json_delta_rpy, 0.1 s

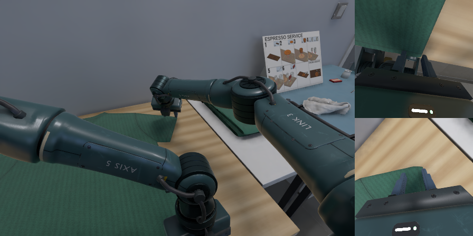R 705 -241 36, 42 -28 -86, -53 -85 2, 40. L 201 -117 36, -26 1 -96, -1 -100 0, 40. Base. Head -22 36. Camera 110 -33 472, 75 -30 -59, -38 -93 0

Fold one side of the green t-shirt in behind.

{"right": {"position": {"x": -0.4, "y": 0.2, "z": -2.2}}, "left": {"position": {"x": 0.0, "y": 0.0, "z": -2.9}}}
